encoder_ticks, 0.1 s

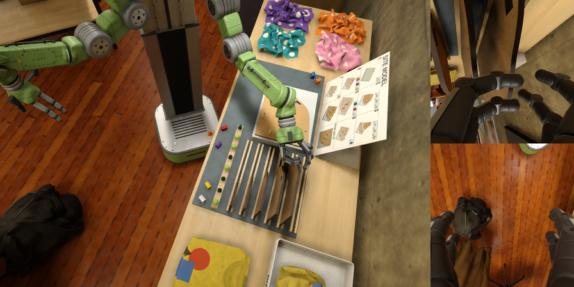R joints 62 -21 89 49 107 162 -12, 268 -549 222, 0 0 -100, 54 84 0, 126, tips 18 -74 147, 18 74 147, -18 74 147, -18 -74 147. L joints 12 3 31 69 30 -57 -112, 721 281 162, 83 -2 -55, 21 94 28, 18, tips 18 50 138, 18 16 122, -18 15 123, -18 32 147. Torso joints 784. Base. Camera 943 -100 1028, -41 14 -90, 29 96 1
2754,1813,3062,2607,3270,3892,1910,126,18,-74,147,18,74,147,-18,74,147,-18,-74,147,2182,2085,2403,2836,2389,1401,774,18,18,50,138,18,16,122,-18,15,123,-18,32,147,784,0,0,2048

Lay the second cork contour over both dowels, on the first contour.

2754,1814,3062,2607,3270,3892,1910,126,18,-74,147,18,74,147,-18,74,147,-18,-74,147,2177,2081,2397,2841,2373,1423,765,18,18,50,138,18,16,122,-18,16,122,-18,32,147,784,0,0,2048
